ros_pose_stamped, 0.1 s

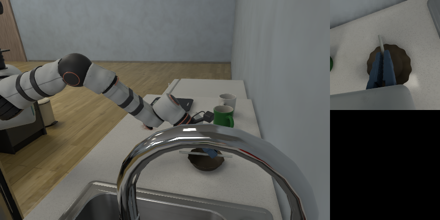R 596 -497 45, 50 -47 -73, -69 -72 0, 7. Camera 186 -935 455, 45 80 -40, 86 -50 -4
pose: {position: {x: 0.5960, y: -0.4967, z: 0.0450}, orientation: {x: 0.863, y: -0.344, z: 0.342, w: 0.138}}
gripper: {position: 0.0070}

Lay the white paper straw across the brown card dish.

pose: {position: {x: 0.5965, y: -0.4972, z: 0.0450}, orientation: {x: 0.863, y: -0.344, z: 0.342, w: 0.138}}
gripper: {position: 0.0201}
